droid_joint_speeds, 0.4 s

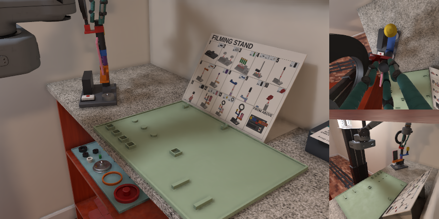R joints 12 -60 46 60 -21 95 82, 475 321 1205, -17 2 -99, 89 44 -14, 31. Torso joints 976. Camera -2 -810 1386, 52 74 -43, 82 -57 -1

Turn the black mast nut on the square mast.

[-0.17, 0.12, 0.01, -0.02, -0.16, 0.11, -0.69, 0.68, 0.000]
